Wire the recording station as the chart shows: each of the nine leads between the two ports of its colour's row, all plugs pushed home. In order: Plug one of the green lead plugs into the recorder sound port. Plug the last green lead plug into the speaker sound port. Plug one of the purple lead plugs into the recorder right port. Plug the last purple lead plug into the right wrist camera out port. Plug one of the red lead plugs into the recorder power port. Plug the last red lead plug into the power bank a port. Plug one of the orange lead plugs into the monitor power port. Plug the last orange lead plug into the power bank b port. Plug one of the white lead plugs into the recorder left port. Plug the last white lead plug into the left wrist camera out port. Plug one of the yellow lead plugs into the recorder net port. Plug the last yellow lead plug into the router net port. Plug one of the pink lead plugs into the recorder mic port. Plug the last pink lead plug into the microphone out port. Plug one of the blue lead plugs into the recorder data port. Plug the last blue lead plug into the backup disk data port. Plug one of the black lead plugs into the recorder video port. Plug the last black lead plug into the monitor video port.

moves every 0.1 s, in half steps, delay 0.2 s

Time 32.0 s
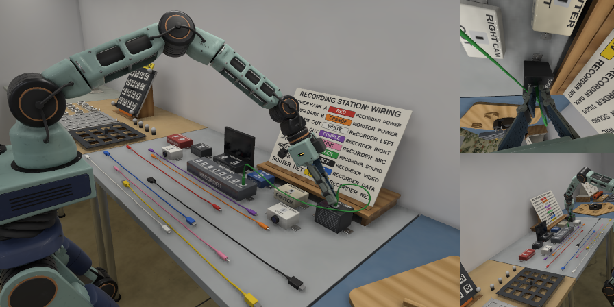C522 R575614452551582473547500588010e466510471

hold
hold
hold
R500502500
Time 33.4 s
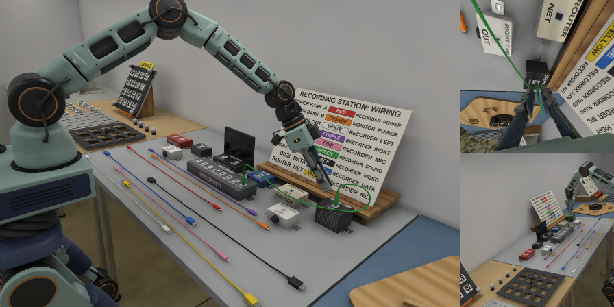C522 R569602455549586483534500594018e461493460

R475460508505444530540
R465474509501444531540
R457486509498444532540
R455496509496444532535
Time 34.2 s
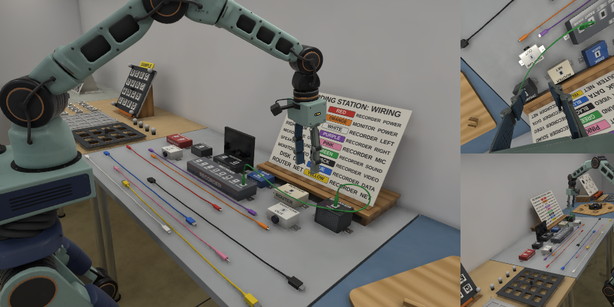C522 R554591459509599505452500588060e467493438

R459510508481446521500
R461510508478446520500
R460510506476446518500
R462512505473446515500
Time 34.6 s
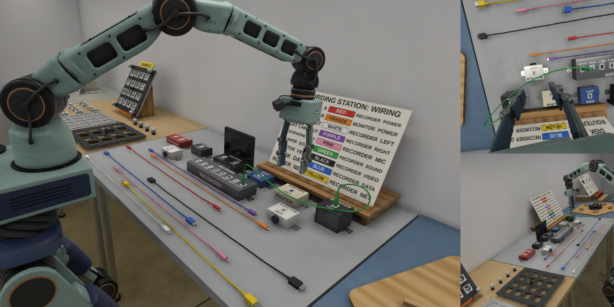C522 R545593461493599490420500560060e470498444

R462512505472446511500
R461512508471446507500
R463514507470446503500
R463518507469446501500
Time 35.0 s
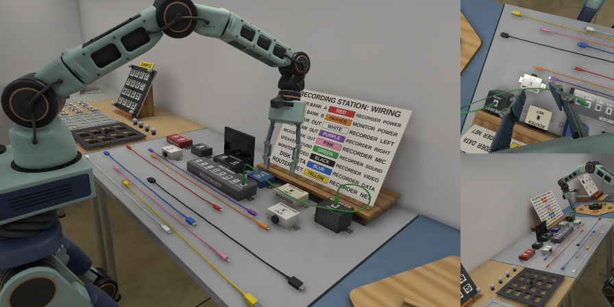C522 R536595462492594467403500522060e466497453

R465520507469446500500
R465524509470448495500
R463530509471446493500
R464534511473446490500
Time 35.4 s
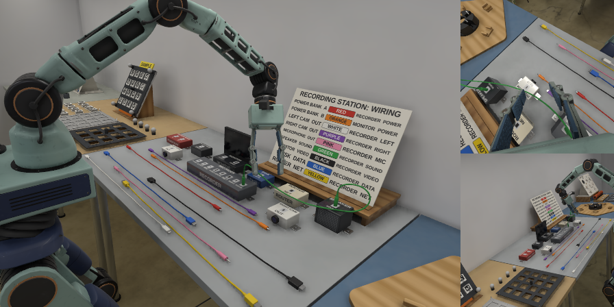C522 R528599463511584446402500481060e458491463

R468538510474450488500
R469544510481460488500
R471546509488472493500e483514537
R479540505495486495500
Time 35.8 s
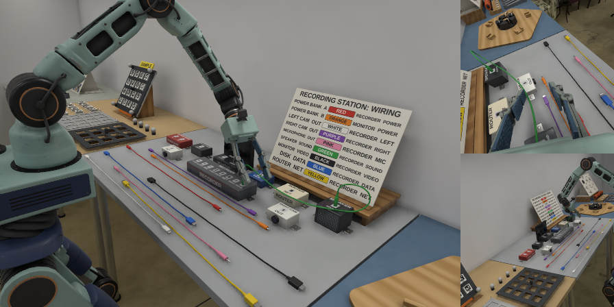C522 R520608465540570441417500444060e449490475

R486532503
R492524502
R496514501500500502500
R498506500
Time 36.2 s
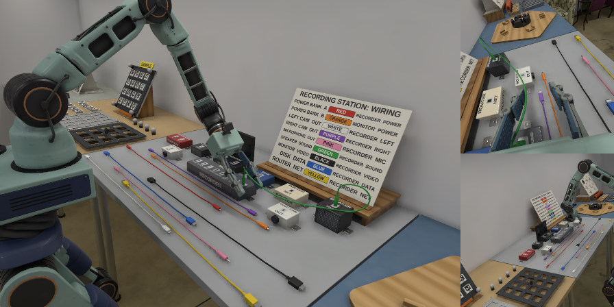C522 R516616466548567442423501437060e449494480

hold
hold
hold
hold
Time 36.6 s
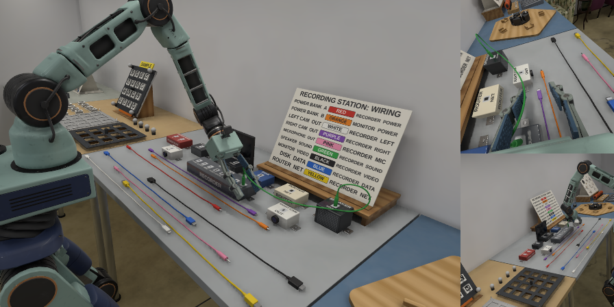C522 R515617466547567443423500437060e449494480

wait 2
R503510497500500500460
R507522494500500500460
R509532494500500500460
R509536494500498498464
R507536494
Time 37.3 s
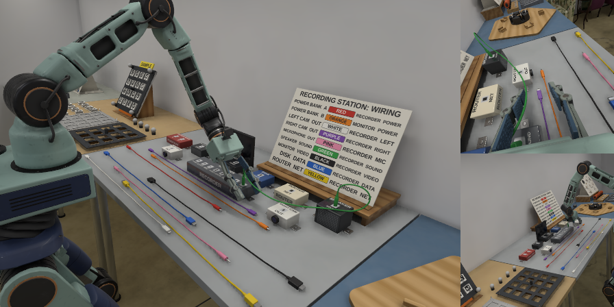C522 R516620465547567443423500437049e451497481

R504536493
R505528495
R501518498
R500512498
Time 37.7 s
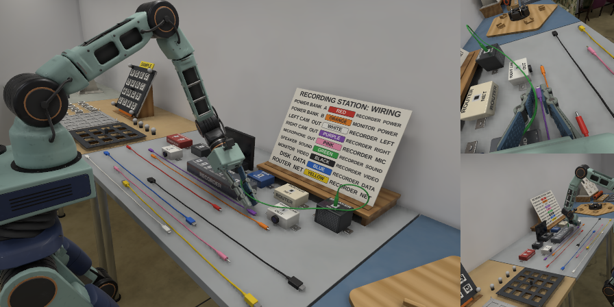C522 R518628464548567443423500436019e453503483

R500508500
hold
hold
R500500498500500500481
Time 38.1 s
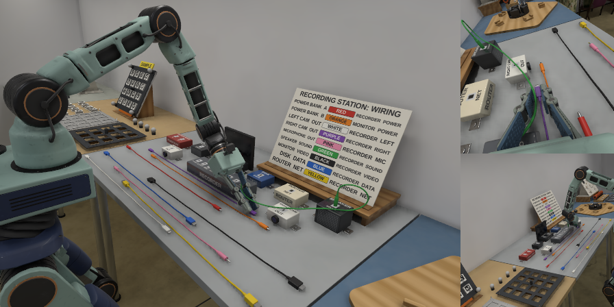C522 R518630464548567443423501436019e453504484

hold
hold
hold
hold
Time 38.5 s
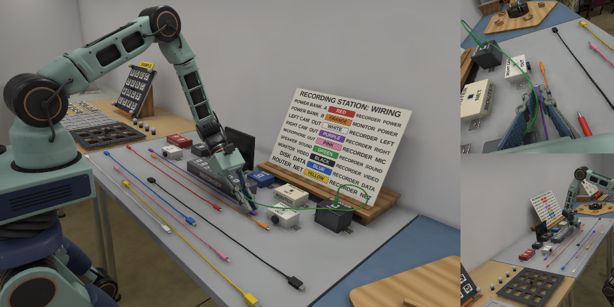C522 R518630464548567443423501436012e453504483

hold
hold
hold
R502500500498500500514
R502500500498500500509
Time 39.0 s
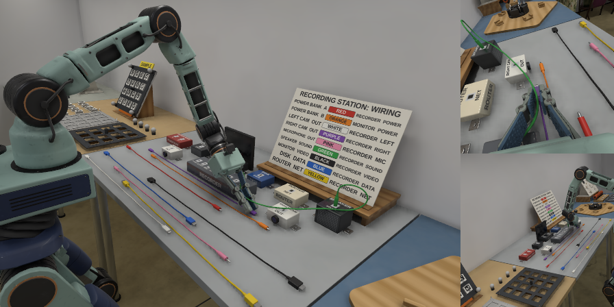C522 R518630464548567443423501436012e453504483

R500502500
hold
R497496505
R491486513
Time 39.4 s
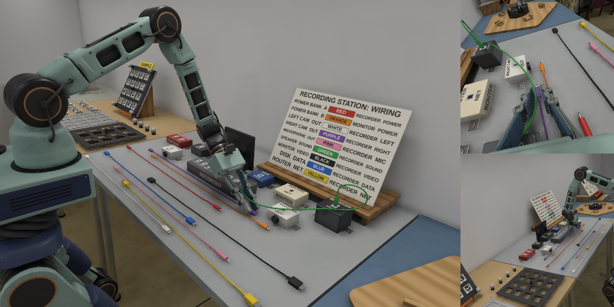C522 R518630464548567443423500436021e453505483

R483474523
R477462531
R470454536
R465448542
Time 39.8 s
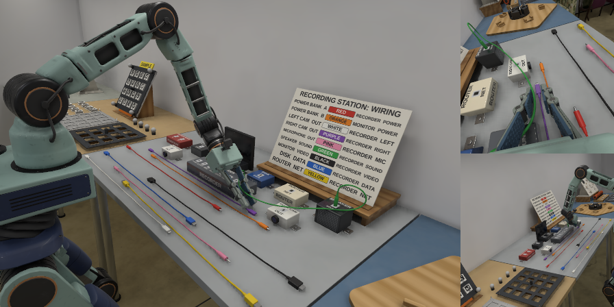C522 R514625468548567443423500436021e450500484

R467450541
R473458533
R479472524
R485480516
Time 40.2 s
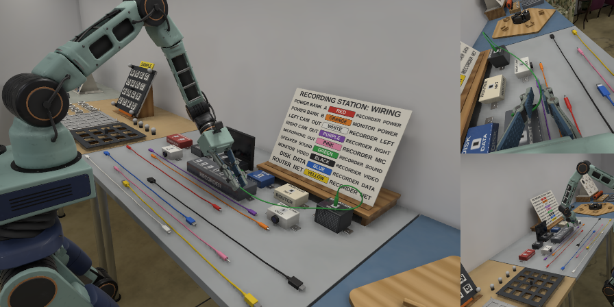C522 R507614477548566443423500436021e444493483

R490486511
R496492507
R499496504
hold
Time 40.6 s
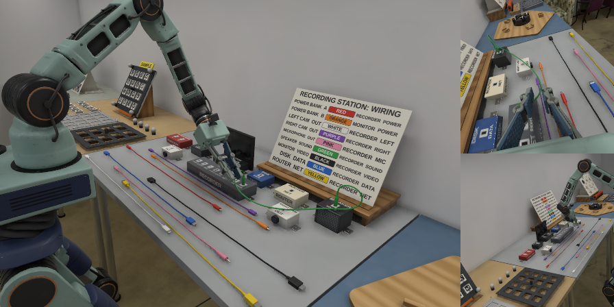C522 R505611479548566443423500436021e442491483

hold
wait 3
R500490490502500500497
R501482479
R501484465
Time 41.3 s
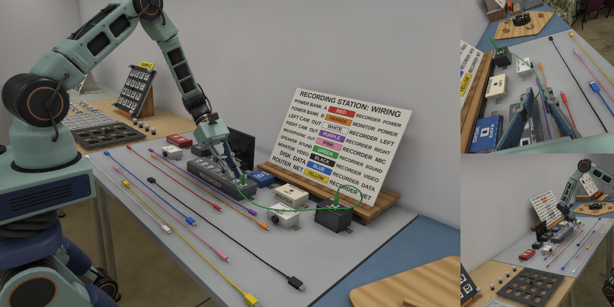C522 R505611479548566443423500436021e441490483

R503490456
R504494450
R504496450
R504502451
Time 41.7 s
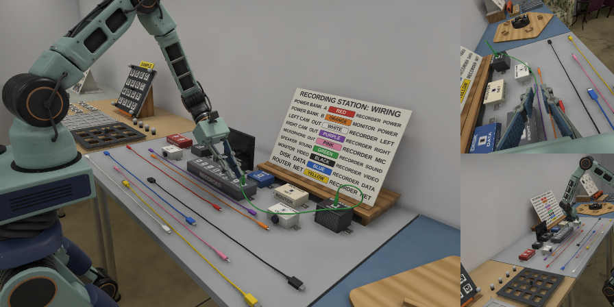C522 R506608471548567443423501436021e441485478

R504506450e510494481
R500512452
R500520459
R499534469
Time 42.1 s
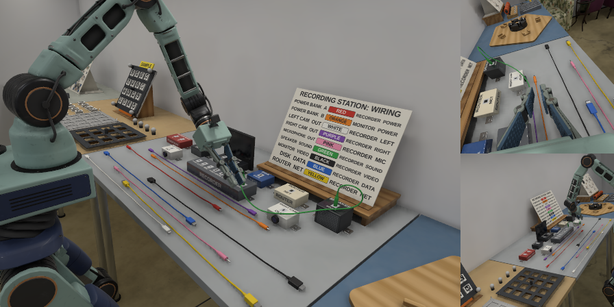C522 R506608460548567443423501436018e442484474

R497544480
R497546495
R500548502
R508548506
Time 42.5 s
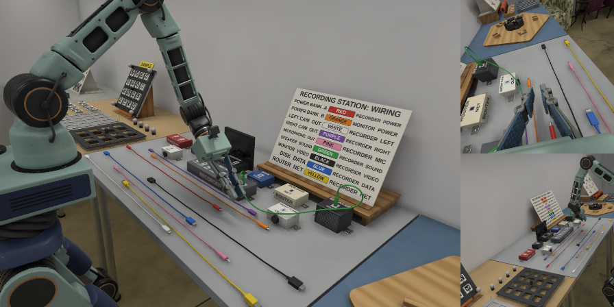C522 R506616454548567443423500436018e446489477

R515542511
R524530521
R533518527
R536510530
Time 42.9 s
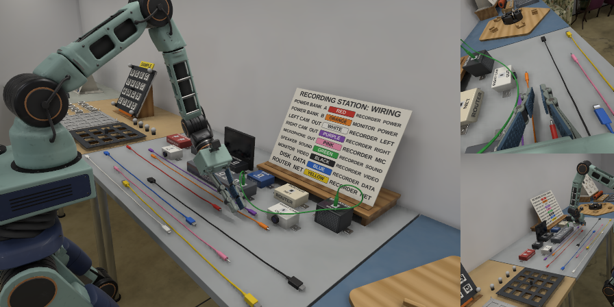C522 R508626456547567443423500436018e450498482

R536506530
R531502525
R525500518
R513500509
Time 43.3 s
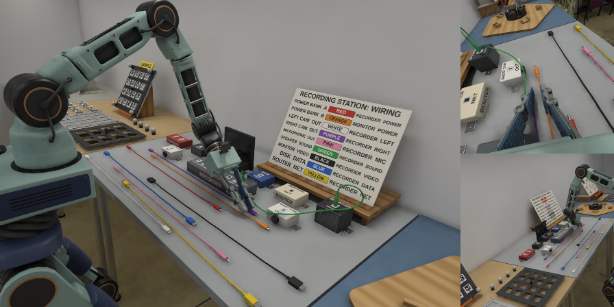C522 R516628462547567443423500437018e453502482

R500500502
R498504499
R497510497
R498514499
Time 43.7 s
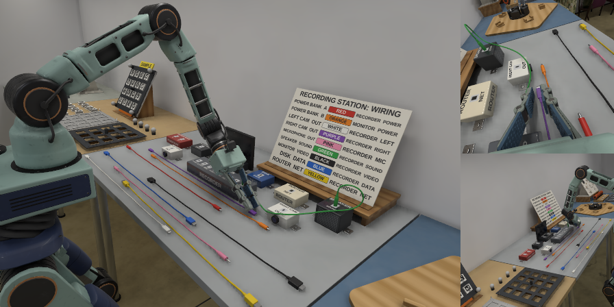C522 R518628464548567443423501436018e453503482

R500510500
R500504500
hold
hold
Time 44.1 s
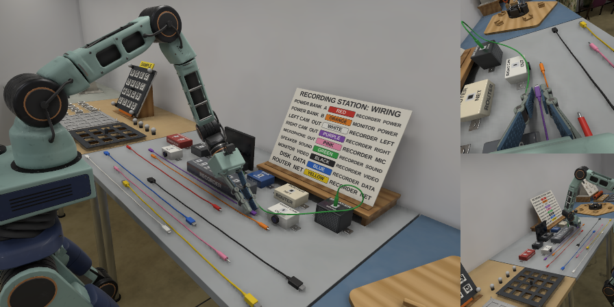C522 R518630464548567443423501436018e454504483

R500500500500500502482
hold
R500500500500500500500
hold
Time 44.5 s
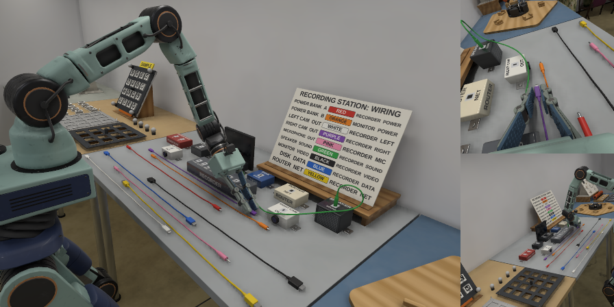C522 R518630464547568443423500436013e454504482

hold
hold
hold
hold
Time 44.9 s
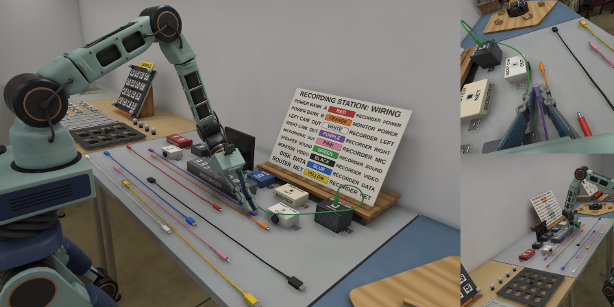C522 R518630464547567443423500436012e454504483

R500480500500502500500
R500458502502506501500
R497446503508520506500
R495446503515536511500
R494446508522548513500
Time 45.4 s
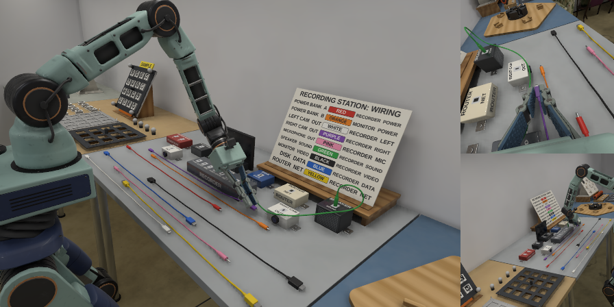C522 R517623464542570442419501442012e453498478

R492448510526554512500
R493452512527556510500
R494454516529556507500
R492458516528556503500
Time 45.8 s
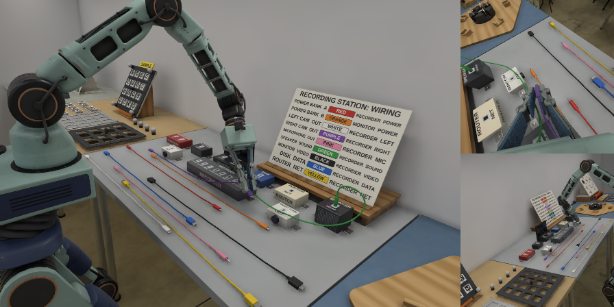C522 R516611466514582445403501477012e457492466

R492460518527556501500
R493462520528556497500
R491464523528556495500
R492466525527556491500
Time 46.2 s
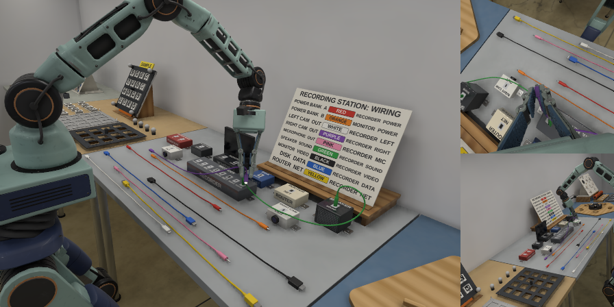C522 R515602470494592462402501519012e458488457

R492468527526554489500
R493470529525554485500e476462463
R493472529523554484500e469460468
R493474529520554483500
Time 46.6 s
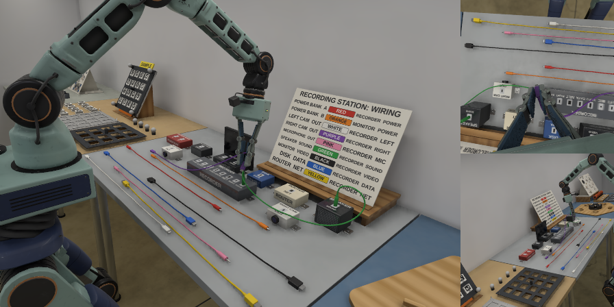C522 R513595476490598485419501558012e454481450

R493476531519556479500
R492476533517556477500
R492476533513554476500
R492480535510554475500
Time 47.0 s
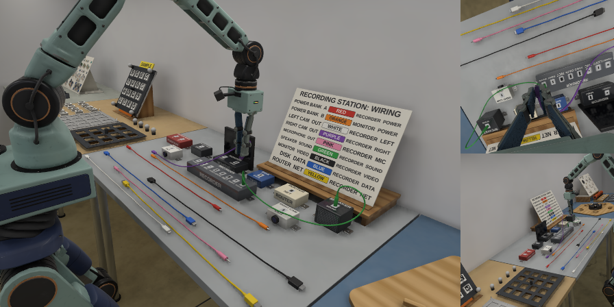C522 R511589483503600502450500587012e444472447

R490482535508554473500
R490482535503554472500
R490484535501556471500
R489490540497556472500
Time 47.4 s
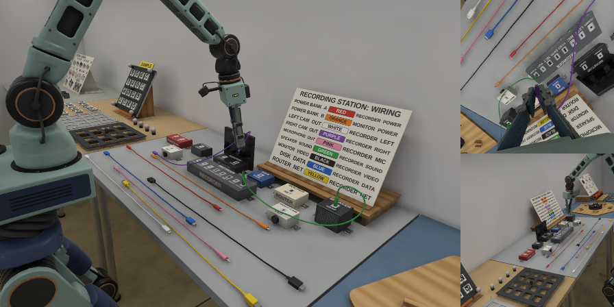C522 R509585491524597503490500599012e431466453

R489496540495556472500
R490512535491556471500
R492528527489556472500
R496542517487556472500
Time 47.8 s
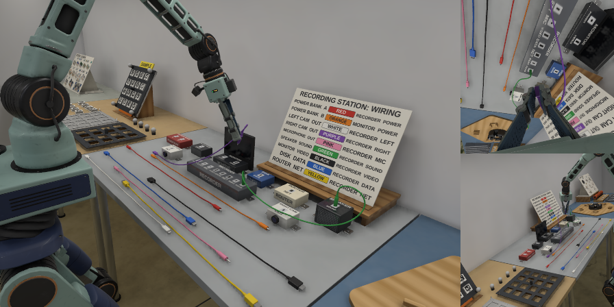C522 R506585498541590486532501595012e421468469

R500550506485554475500
R500560500484554477500
R498566499485550481500
R498574499489530488500
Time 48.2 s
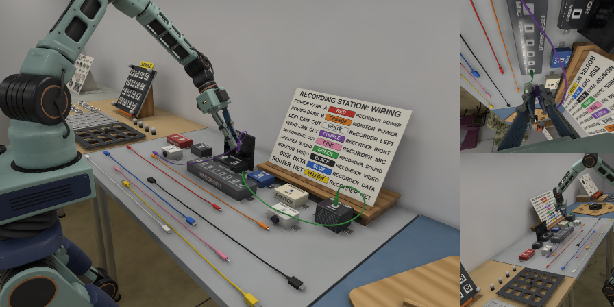C522 R506596500545579458568501573012e418485493

R500572498
R500556498
R500540500502500500500
R498526500
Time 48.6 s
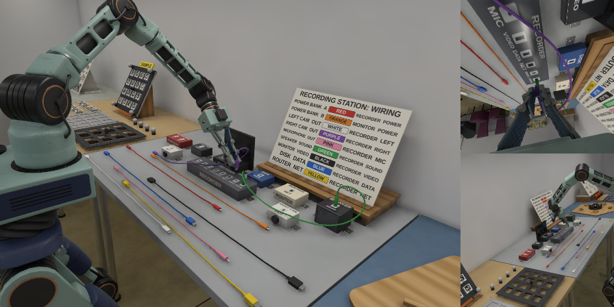C522 R506610500543573447577500563012e421500503

R500514500
R500504500
hold
hold
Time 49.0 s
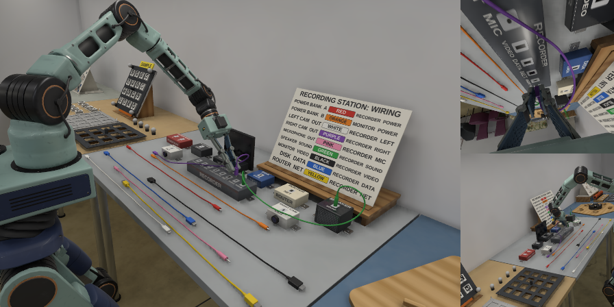C522 R506614500543574448578500563012e421503504

R500500500
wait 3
R500506498502500500500
R500514498504498499500
R500514498
R500510500
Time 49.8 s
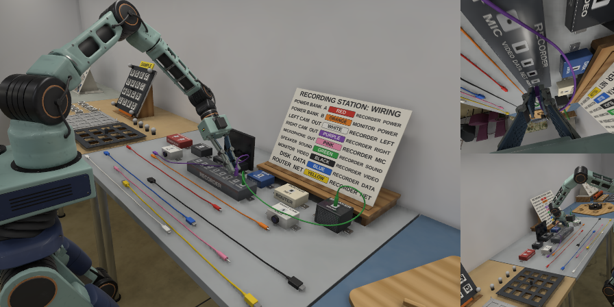C522 R506616500543574449577499564012e421503504

R500510500
R500510500
R500512502
R500514502
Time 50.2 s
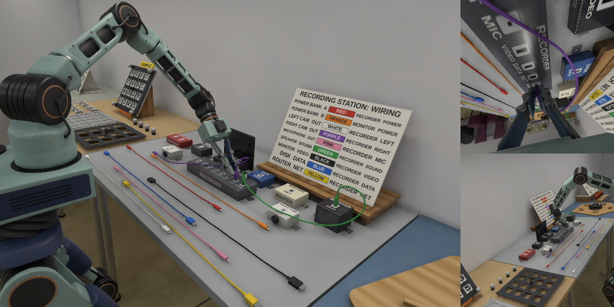C522 R506618500544574449577498564012e421504505

R500514500
hold
R500510500502500501500
hold
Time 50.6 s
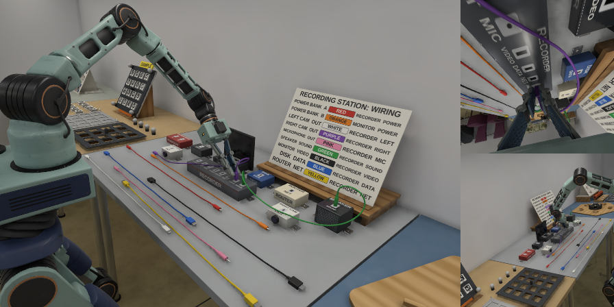C522 R506618500544574449577498564012e421505506

hold
R500516500
R500520500
R500520500
R500514500
R500506500
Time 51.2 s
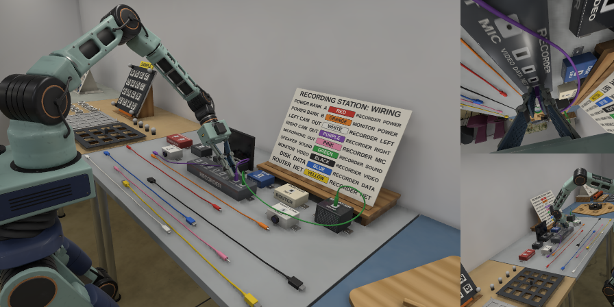C522 R506619500544574449577498564012e421506506

R500498500
R500496500
hold
hold
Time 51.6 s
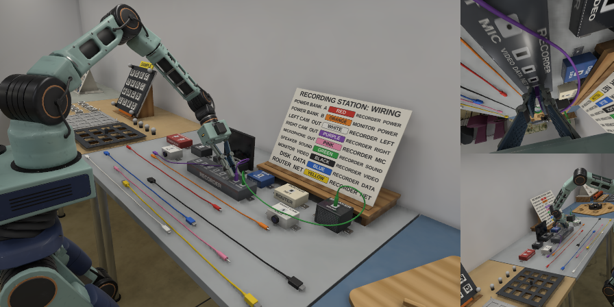C522 R506619500543575449577498564012e422505505

R500496500500500500514
R500496500500500500508
hold
hold
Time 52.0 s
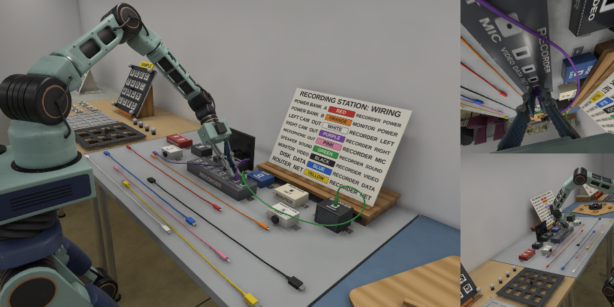C522 R506619500543575450577498564015e422504505

hold
hold
R492484510
R483466521
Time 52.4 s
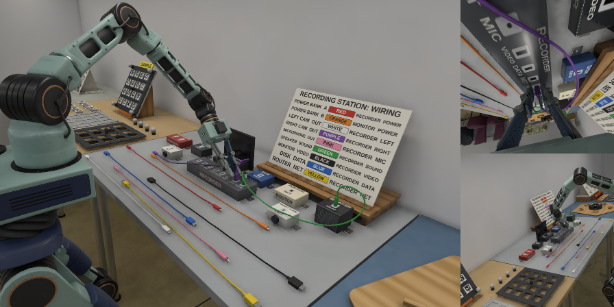C522 R506619500543575450577498564020e422504505

R476442529505498503500
R474424529510498508540
R472406530516498515500e499412436
R468406531522496521500
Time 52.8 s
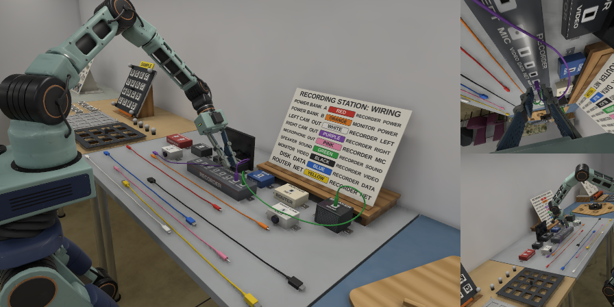C522 R501607505542578453576498565020e418495501

R452432547527494524500
R430464567530494528500
R418488576528494530500
R418500576530494530500
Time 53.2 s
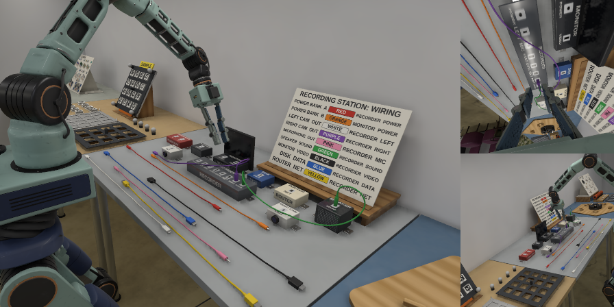C522 R490592516529591471574498568037e418478486

R418508576531492532500
R418512574531492532500
R420514576533494533500
R420516576531494533500
